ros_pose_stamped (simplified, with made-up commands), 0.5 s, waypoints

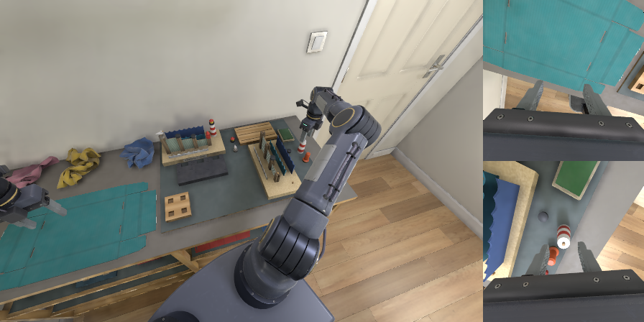R 380 -692 119, 1 1 -100, 13 -99 -1, 48. L 544 299 217, 0 0 -100, -10 -99 0, 67. Base. Head -36 51. Camera 34 -47 747, 51 -37 -78, -59 -81 0
right_pose: {position: {x: 0.3799, y: -0.6924, z: 0.1190}, orientation: {x: -0.998, y: -0.064, z: -0.003, w: 0.003}}
right_gripper: {position: 0.0478}
left_pose: {position: {x: 0.5440, y: 0.2987, z: 0.2173}, orientation: {x: 0.999, y: -0.052, z: -0.001, w: 0.002}}
left_gripper: {position: 0.0673}
base: {forward: 0.0000, left: 0.0000, turn_left: 0.000}
head: {pan: -0.630, tilt: 0.891}

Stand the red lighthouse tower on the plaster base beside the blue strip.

right_pose: {position: {x: 0.3818, y: -0.6930, z: 0.0692}, orientation: {x: -0.998, y: -0.064, z: 0.000, w: 0.001}}
left_pose: {position: {x: 0.5440, y: 0.2989, z: 0.2171}, orientation: {x: 0.999, y: -0.052, z: -0.001, w: 0.002}}
base: {forward: -0.0001, left: -0.0002, turn_left: 0.000}
